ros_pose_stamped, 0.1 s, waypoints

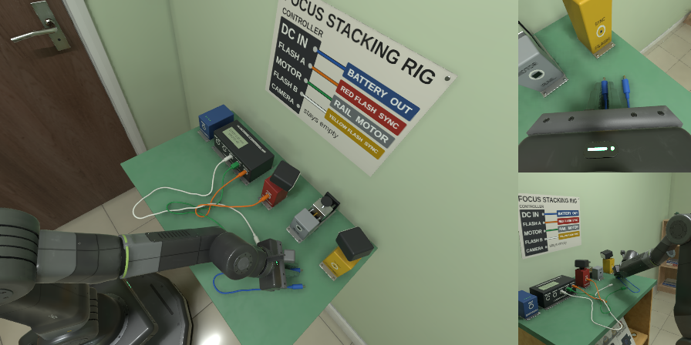R 532 -322 17, 54 -48 -69, -66 -75 0, 11. Base. Camera 303 -316 701, 46 33 -82, 70 -71 10
pose: {position: {x: 0.5321, y: -0.3218, z: 0.0171}, orientation: {x: 0.858, y: -0.326, z: 0.370, w: 0.142}}
gripper: {position: 0.0107}
base: {forward: 0.0000, left: 0.0000, turn_left: 0.000}

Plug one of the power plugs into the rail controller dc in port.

pose: {position: {x: 0.5321, y: -0.3147, z: 0.0321}, orientation: {x: 0.858, y: -0.326, z: 0.371, w: 0.142}}
gripper: {position: 0.0000}
base: {forward: -0.0003, left: 0.0000, turn_left: 0.000}
